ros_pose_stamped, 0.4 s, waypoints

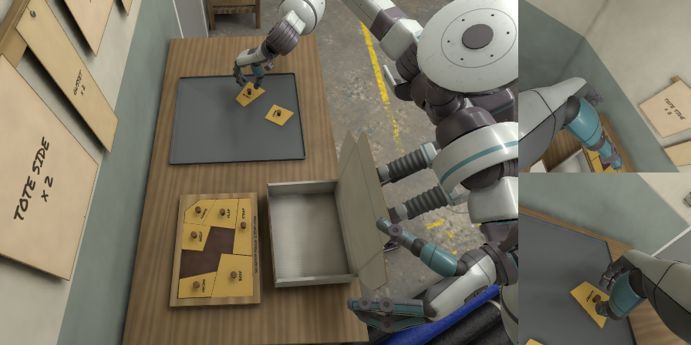R 644 -380 930, 0 0 -100, 79 -61 0, 35, tips 21 31 154, 34 86 155, 9 86 155. L 563 423 1285, 73 -60 -34, -59 -80 15, 119, tips 21 14 152, 30 -130 154, 6 -130 154. Base. Camera 768 520 1834, -8 -49 -87, -98 19 -1
right_pose: {position: {x: 0.6441, y: -0.3797, z: 0.9301}, orientation: {x: -0.896, y: -0.443, z: -0.003, w: 0.001}}
right_gripper: {position: 0.0347}
right_thumb: {thumb_x: 0.0213, thumb_y: 0.0305, thumb_z: 0.1535}
right_index: {index_x: 0.0340, index_y: 0.0855, index_z: 0.1548}
right_middle: {middle_x: 0.0093, middle_y: 0.0857, middle_z: 0.1550}
left_pose: {position: {x: 0.5630, y: 0.4235, z: 1.2847}, orientation: {x: 0.789, y: -0.214, z: 0.525, w: 0.238}}
left_gripper: {position: 0.1190}
left_thumb: {thumb_x: 0.0214, thumb_y: 0.0135, thumb_z: 0.1519}
left_index: {index_x: 0.0299, index_y: -0.1296, index_z: 0.1536}
left_middle: {middle_x: 0.0058, middle_y: -0.1301, middle_z: 0.1545}
base: {forward: 0.0000, left: 0.0000, turn_left: 0.000}

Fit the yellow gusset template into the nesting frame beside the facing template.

right_pose: {position: {x: 0.6463, y: -0.3801, z: 0.9268}, orientation: {x: -0.941, y: -0.339, z: 0.006, w: 0.001}}
right_gripper: {position: 0.0350}
right_thumb: {thumb_x: 0.0214, thumb_y: 0.0302, thumb_z: 0.1535}
right_index: {index_x: 0.0340, index_y: 0.0856, index_z: 0.1548}
right_middle: {middle_x: 0.0092, middle_y: 0.0854, middle_z: 0.1549}
left_pose: {position: {x: 0.5628, y: 0.4235, z: 1.2849}, orientation: {x: 0.788, y: -0.214, z: 0.525, w: 0.238}}
left_thumb: {thumb_x: 0.0213, thumb_y: 0.0135, thumb_z: 0.1519}
base: {forward: 0.0001, left: 0.0001, turn_left: 0.000}
